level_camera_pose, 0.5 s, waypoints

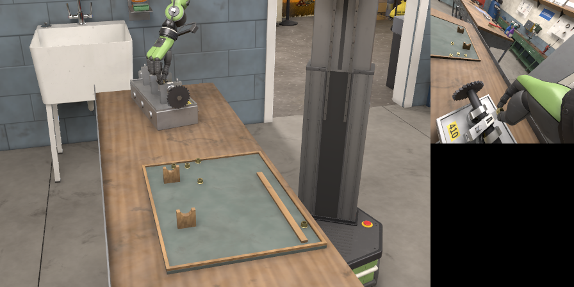R -187 542 1663, 2 100 0, -60 1 -80, 0, tips 10 36 125, 20 57 126, 7 44 69, -11 42 62. Base. Camera 1562, -1 43 90, 100 1 0
R453636666502600500440501420000t500500500i500500500m500500500r500500500 B500500500

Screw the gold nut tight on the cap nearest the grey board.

R453636666500600500439500421005t507495500i496505500r500500499
